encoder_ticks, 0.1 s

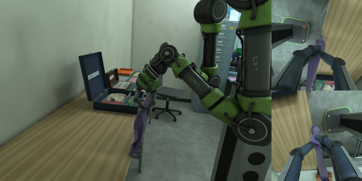R joints -33 -17 143 -24 -90 -150, 349 -105 1066, 4 0 -100, -100 8 -4, 0, tips 0 -3 146, 12 3 146, -12 5 147. L joints -30 -19 144 -23 -88 -152, 349 122 1065, 4 1 -100, 99 9 4, 0, tips 0 2 142, 12 4 144, -12 -3 146. Torso joints 745. Base. Camera 291 768 1356, 14 -94 -31, -99 -16 5
1674,1854,3672,1773,1022,337,0,0,-3,146,12,3,146,-12,5,147,1710,1833,3684,1787,1045,319,0,0,2,142,12,4,144,-12,-3,146,745,0,0,2048

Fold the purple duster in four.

1677,1809,3657,1774,1077,360,0,0,28,124,12,-22,132,-12,-20,132,1683,1805,3659,1770,1082,361,0,0,-21,127,12,21,133,-12,20,132,745,0,0,2048
